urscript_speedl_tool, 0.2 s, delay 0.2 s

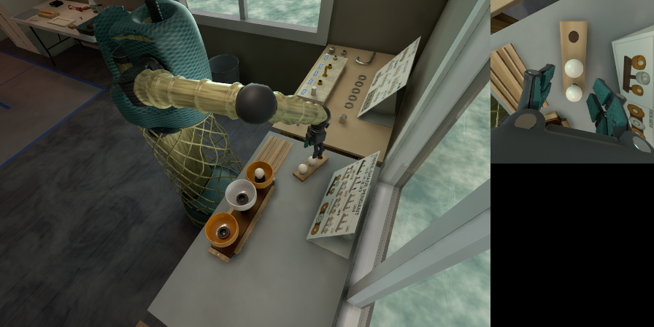R 253 982 806, -1 100 0, 39 1 -92, 68. Base. Camera 1144, -8 80 60, 100 10 0

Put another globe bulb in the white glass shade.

speedl(in_tool([0.003, -0.001, 0.008, 0.02, -0.01, -0.02]), a=5)
rq_move(101)
set_base([0.000, 0.000, 0.00])
